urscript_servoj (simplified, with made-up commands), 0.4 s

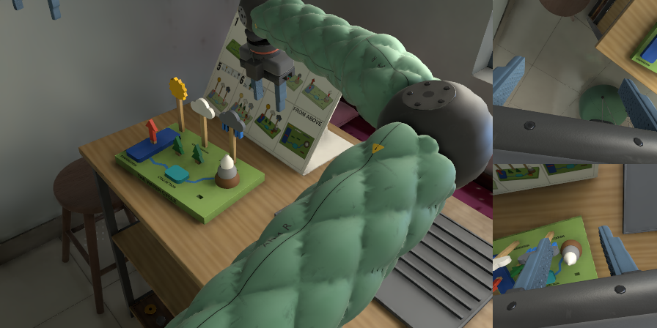R joints 106 22 -107 77 -81 80 -110, 947 -49 220, 14 -4 -99, -30 -96 0, 54. L joints 106 55 -93 76 -84 102 -158, 875 522 336, 0 0 -100, 0 -100 0, 110. Torso joints 559. Camera 123 -431 776, 69 36 -63, 47 -88 0
right: servoj([1.8531, 0.3817, -1.8633, 1.3354, -1.4120, 1.3967, -1.9218])
right: rq_move(129)
left: servoj([1.8586, 0.9621, -1.6209, 1.3345, -1.4602, 1.7831, -2.7615])
left: rq_move(0)
set_torso([0.559])

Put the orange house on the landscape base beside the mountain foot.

right: servoj([1.8217, 0.4649, -1.8951, 1.2863, -1.4288, 1.3657, -2.0169])
left: servoj([1.8581, 0.9630, -1.6209, 1.3348, -1.4602, 1.7824, -2.7621])
